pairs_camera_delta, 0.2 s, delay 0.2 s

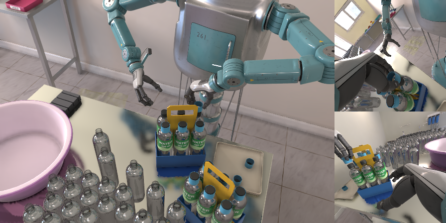R -54 -67 1251, 73 66 17, -42 64 -64, 77, tips 15 1 124, 22 93 125, 4 92 125. L 119 -29 1083, -2 70 71, 88 35 -33, 27, tips 15 -26 124, 21 -68 125, 4 -68 125. Base. Camera 1003, 2 -71 -71

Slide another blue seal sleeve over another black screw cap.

R: position x=+0 y=+0 z=+0 grip=+1 thumb thumb_x=+0 thumb_y=-1 thumb_z=-1 index index_x=+0 index_y=+0 index_z=+0 middle middle_x=+0 middle_y=+0 middle_z=+0 | L: position x=+1 y=+7 z=+6 grip=-15 thumb thumb_x=+0 thumb_y=-6 thumb_z=-1 index index_x=+0 index_y=+3 index_z=-1 middle middle_x=+0 middle_y=+3 middle_z=-1 | base forward=+0 left=+0 turn_left=+0.0
